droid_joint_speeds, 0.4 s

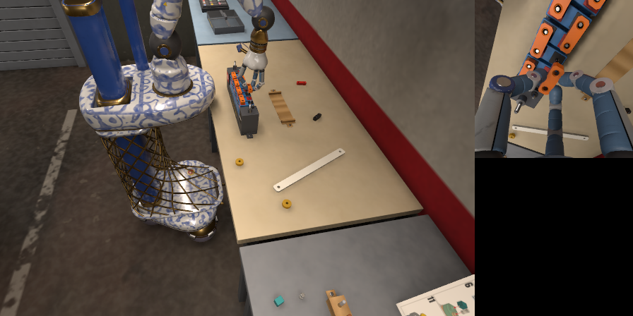R joints 7 10 -8 130 0 46 -15, 358 -84 999, -9 0 -100, 100 0 -9, 14, tips 0 -18 147, 10 9 144, -10 9 144. Torso joints 586. Base. Camera 115 -961 1607, 15 64 -75, 98 -19 3

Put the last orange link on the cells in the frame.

[0.05, 0.11, 0.01, 0.02, 0.08, -0.09, -0.11, 1.00, 0.000, 0.000, 0.000, 0.000, 0.000, 0.000, 0.000, 0.000, 0.000, 0.000, 0.000, 0.000, 0.000]
